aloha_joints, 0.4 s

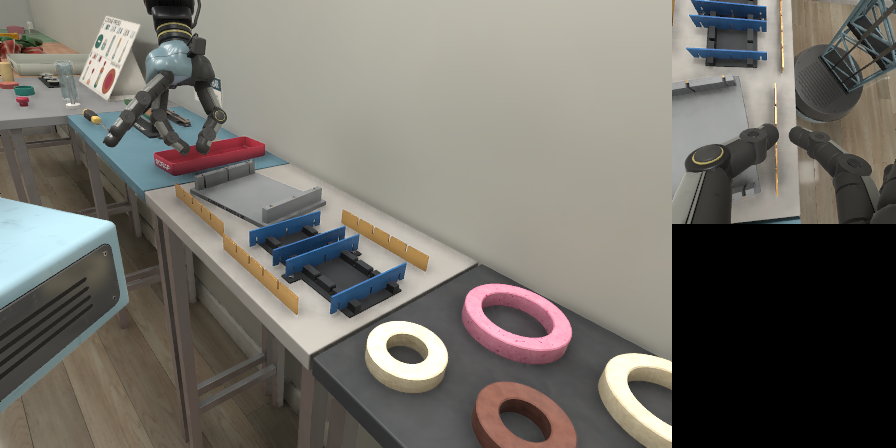R joints 4 38 25 104 -27 73 -107, 585 76 1025, -39 -34 -86, -78 62 10, 11, tips 0 -18 176, 30 125 157, 0 16 178, -30 125 157. Torso joints 567. Camera -65 -345 1262, 87 19 -46, 26 -96 8
[0.063, 0.667, 0.433, 1.821, -0.468, 1.282, -1.869, 0.07, 0.000, -0.018, 0.176, 0.030, 0.125, 0.157, 0.000, 0.016, 0.178, -0.030, 0.125, 0.157, 0.567]

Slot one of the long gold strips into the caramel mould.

[0.042, 0.758, 0.406, 1.824, -0.511, 1.192, -1.828, 0.07, 0.000, -0.019, 0.176, 0.030, 0.125, 0.157, 0.000, 0.016, 0.178, -0.030, 0.125, 0.157, 0.567]
